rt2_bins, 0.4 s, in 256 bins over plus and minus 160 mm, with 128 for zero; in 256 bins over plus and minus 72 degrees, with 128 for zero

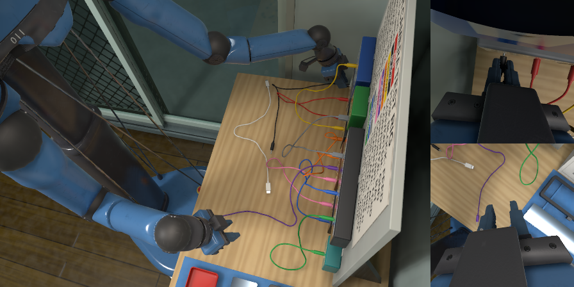R 426 -184 245, 34 34 -88, 72 -70 0, 28. L 641 436 102, 45 0 -89, 0 -100 0, 11. Base. Camera 599 -381 1156, -27 41 -87, 95 28 -16

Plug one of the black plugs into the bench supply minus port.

0 128 128 128 128 128 128 180 136 128 129 128 128 128 254 128 128 128
